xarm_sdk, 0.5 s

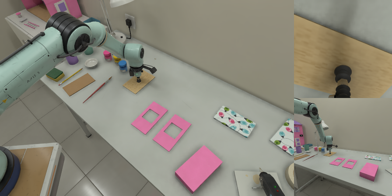R 814 -475 752, 0 0 -100, -99 15 0, 0. Camera 83 -542 1500, 63 3 -78, -5 -100 -8
arm.set_servo_cartesian([814.3, -475.3, 751.9, -179.9, 0.0, -98.7])
arm.set_gripper_position(0)

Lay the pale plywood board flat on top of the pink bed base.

arm.set_servo_cartesian([795.3, -484.1, 812.0, -179.8, -0.1, -100.1])
